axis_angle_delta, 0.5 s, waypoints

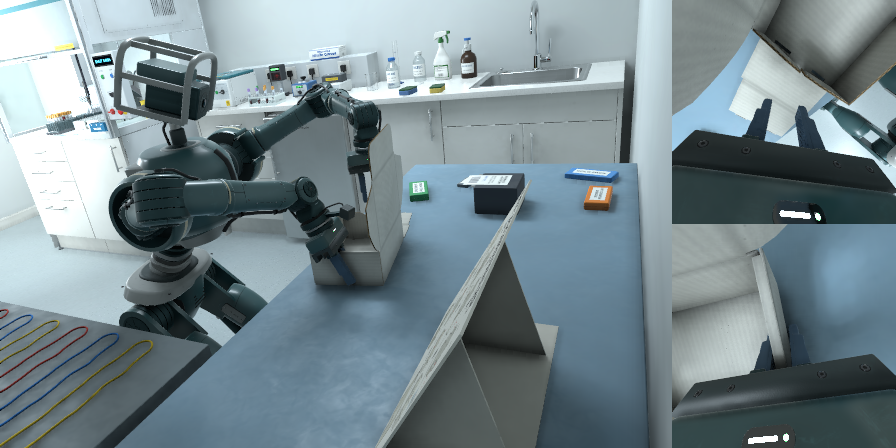R 487 -194 22, 41 -3 -91, -4 -100 2, 16. L 490 91 98, -1 0 -100, -94 -33 1, 34. Base. Camera 792 -1138 546, -30 88 -37, 95 26 -15

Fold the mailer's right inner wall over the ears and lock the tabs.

right position: 0.0 -0.3 -1.3; rotation: -0.72 -0.68 -0.14 1.5
left position: 0.3 7.0 -2.8; rotation: 0.01 0.01 1.00 40.0; gripper: 0.9
base: 0.0 0.0 0.0
